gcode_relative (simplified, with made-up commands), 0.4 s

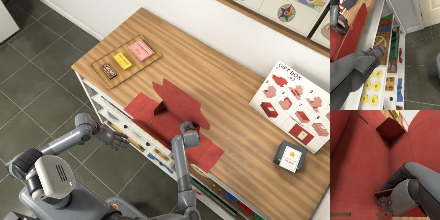R 658 -112 841, 26 -16 -95, 52 85 0, 0, tips 17 38 123, 24 51 124, 6 51 123, -13 51 119. L 363 207 845, -7 12 -99, -51 85 14, 29, tips 58 -103 74, 33 -143 96, 6 -153 101, -22 -144 97. Base. Camera 107 -406 2245, 37 30 -88, 59 -81 -3

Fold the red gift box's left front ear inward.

T2 G91 G1 X6.7 Y14.5 Z-14.3 A0.0 B0.0 C0.0 S28.4
